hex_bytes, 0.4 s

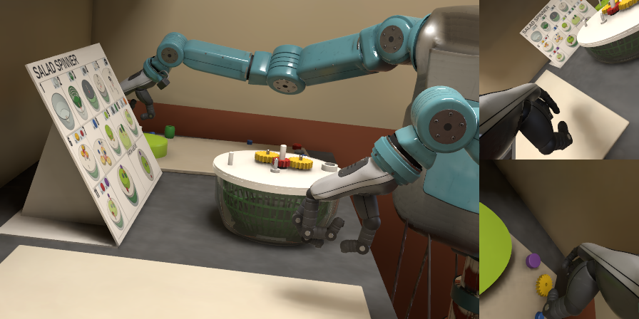R -238 346 1657, 5 95 29, -99 0 17, 30, tips 16 16 107, 16 78 107, 6 44 74. L 151 315 800, 0 100 0, 97 0 -23, 10, tips 18 -29 107, 18 -65 108, 7 -44 74. Base. Camera 402, 3 25 97, 99 -11 0

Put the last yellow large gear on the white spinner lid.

801803891800800800AF5800800800800800800800800800800800800800800800E5D800800800800800800800800800800800800
